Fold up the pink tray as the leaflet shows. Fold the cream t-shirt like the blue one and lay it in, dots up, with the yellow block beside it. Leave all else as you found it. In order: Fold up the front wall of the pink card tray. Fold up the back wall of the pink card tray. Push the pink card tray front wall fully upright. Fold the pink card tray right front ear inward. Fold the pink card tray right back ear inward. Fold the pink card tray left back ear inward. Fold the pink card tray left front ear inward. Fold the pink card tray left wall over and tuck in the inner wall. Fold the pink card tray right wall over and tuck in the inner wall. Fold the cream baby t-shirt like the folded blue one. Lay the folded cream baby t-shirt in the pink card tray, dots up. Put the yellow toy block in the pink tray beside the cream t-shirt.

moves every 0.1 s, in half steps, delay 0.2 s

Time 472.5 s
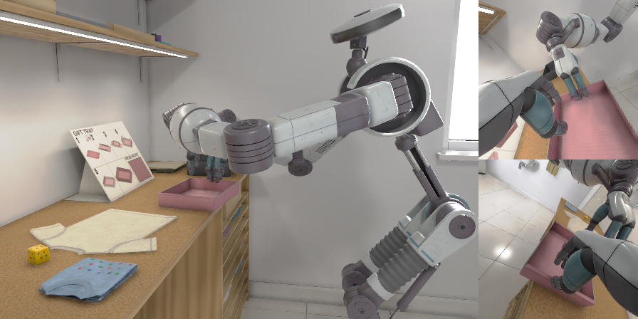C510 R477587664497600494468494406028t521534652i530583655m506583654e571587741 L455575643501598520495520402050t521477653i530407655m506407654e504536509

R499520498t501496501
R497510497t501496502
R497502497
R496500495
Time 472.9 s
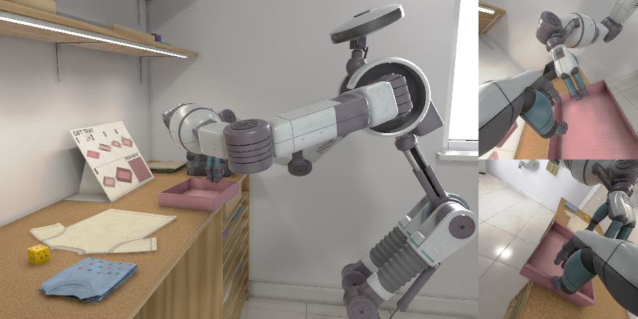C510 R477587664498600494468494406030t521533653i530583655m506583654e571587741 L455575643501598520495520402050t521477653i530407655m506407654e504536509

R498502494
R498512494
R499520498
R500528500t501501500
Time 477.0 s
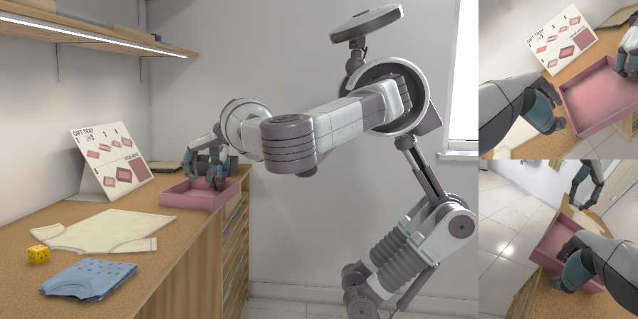C510 R479597670498600496468496405030t522533654i530583655m506583654e578589743 L466575603491599503593510464030t521467653i530417655m506416654e525530479

Rt500506500i500494500m500495500
Rt499506500i500494500m500495500
Rt499505500i500494500m500495500
Rt500506500i500494500m500495500
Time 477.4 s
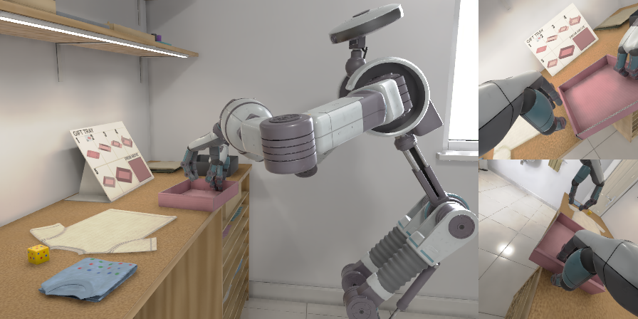C510 R479597670498600496468496405018t522539654i530577655m506578654e578589743 L466575603491600503593510464030t521467653i530417655m506416654e525530479

Ri500500499m500495500
Rt501505498i500497498m500500499
Rt501509496i500493497m500499498
Rt501511496i500491498
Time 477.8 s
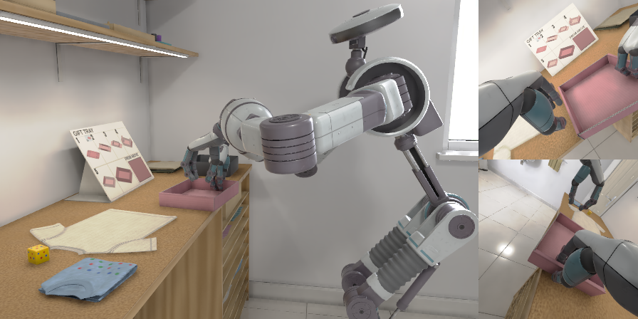C510 R479597670498600496468496405008t521544654i530573655m506572655e578589743 L466575603491600503593510464030t521467653i530417655m506416654e525530479

Rt501514495i499490497m500496498
Rt502517494i499488496m500495499
Rt502518494
Ri500487496
R500500500502500499500
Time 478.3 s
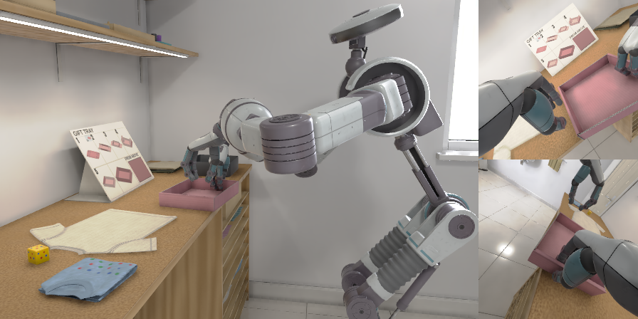C510 R479597670498600496468496405004t521546652i530570654m506572653e578589743 L466575603491600503593510464030t521467653i530417655m506416654e525530479

R497498500506500498500i500488496
R494496499512500495500t501516495i499489496
R487496500512500495500t501515495i499491496m500497499
R481498502510500497500t501513496i499492497m500498499
R475498505t501512496i500493497
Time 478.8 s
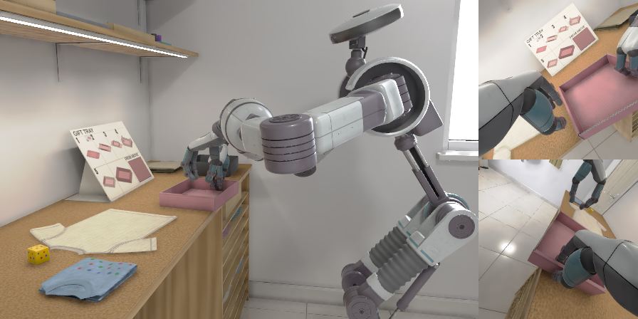C510 R478596670501600502467502405004t521546653i530570654m506571654e574587743 L466575603491600503593510464030t521467653i530417655m506416654e525530479

R471498506
R469500507
R471500506
R471500506
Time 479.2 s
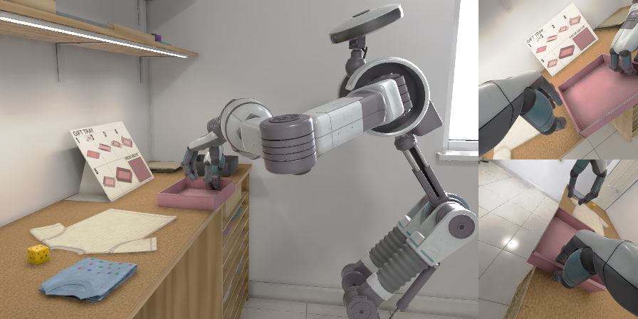C510 R474596671502600505468505406005t521545653i530570654m506572654e570585742 L466575603491600503593510464030t521467653i530417655m506416654e525530479

R469500507t502514496
R471500508
R472500507
R471500506
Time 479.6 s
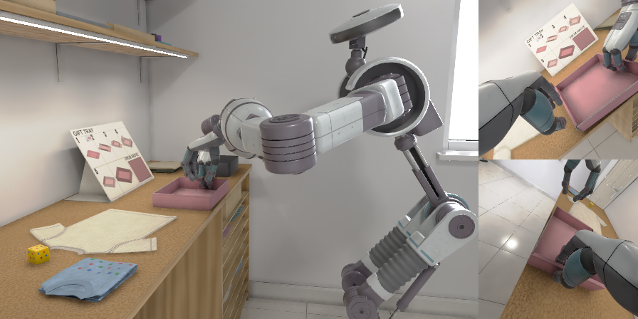C510 R468596672502600505468505405005t521545653i530569654m505572654e566584740 L466575603491600503593510464030t521467653i530417655m506416654e525530479

R471500506
R478504505
R488508505
Rt502512496
